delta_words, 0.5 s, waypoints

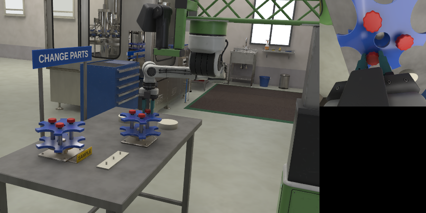R -39 443 1676, 0 100 0, -98 0 18, 33. Base. Camera 604, 1 24 97, 100 -5 0

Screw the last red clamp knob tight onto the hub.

R right 1 down 1 cw 65 close 32 B500500500
